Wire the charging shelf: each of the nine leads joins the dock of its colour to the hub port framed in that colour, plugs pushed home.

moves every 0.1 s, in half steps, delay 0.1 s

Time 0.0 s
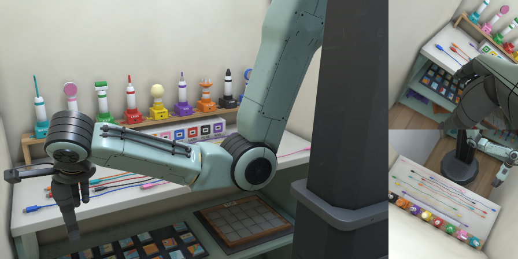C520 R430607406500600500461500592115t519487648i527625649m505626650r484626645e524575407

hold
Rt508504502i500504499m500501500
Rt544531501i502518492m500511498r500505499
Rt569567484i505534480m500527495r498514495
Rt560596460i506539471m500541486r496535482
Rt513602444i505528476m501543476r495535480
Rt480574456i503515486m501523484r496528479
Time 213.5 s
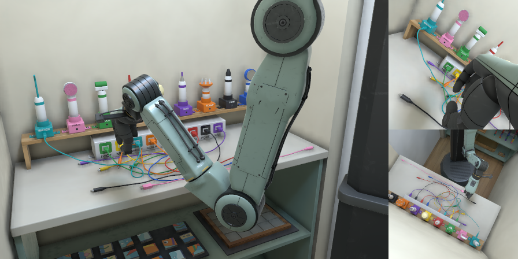C520 R445597478491598519459479589010t522536629i524577631m508552590r487548580e523608419

hold
R508514507495500496500
R522528509490498493500
R539542508490496497500
R552552505494494505500
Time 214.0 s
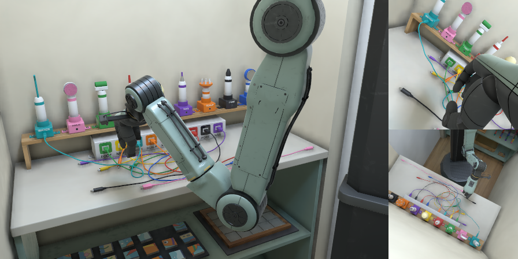C520 R448602479494599514458485589010t522536629i524577631m508552590r487548580e524608419

R562558505494494512500
R569562508488498514500
R559558515481502512500
R541550524478506507500
R527540525480506503500
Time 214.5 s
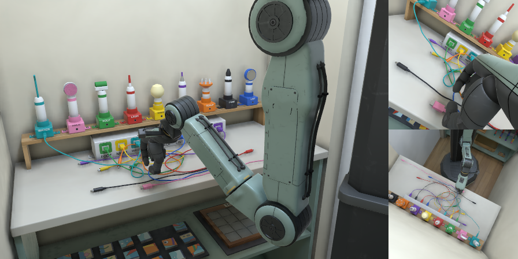C520 R464618482484599501457492590010t522536629i524577631m508552590r487548580e545610408

R519528518486506501500
R510514507493504500500
hold
hold
R500500500
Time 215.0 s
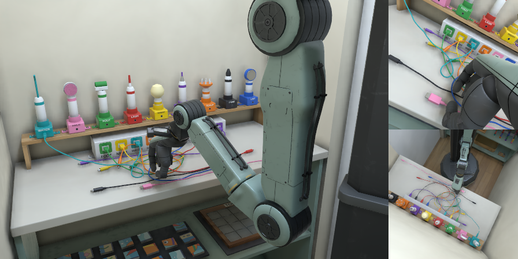C520 R467623484482598492460500592010t522536629i524577631m508552590r487548580e544610407

R497502500
R482514493499498498500
R469528486
R474532489502498499500
R488528494
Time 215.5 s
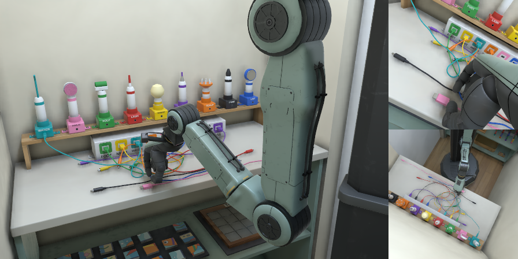C520 R463627482483598492459501591010t522536629i524577631m508552590r487548580e544610408

R495524496
R499520498
R500514500
R500510500
R500510500
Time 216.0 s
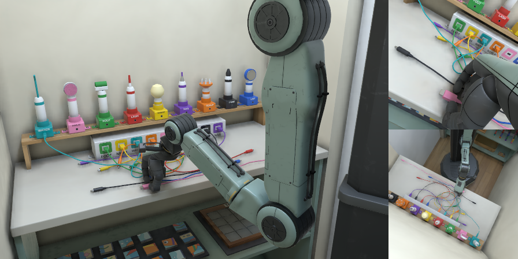C520 R462633482484598492459500591010t522536629i524577631m508552590r487548580e546610406

R503510500
R503508500
hold
R500508500t499501500i499499500
Rt499504500i500495500
hold
Rt500503501
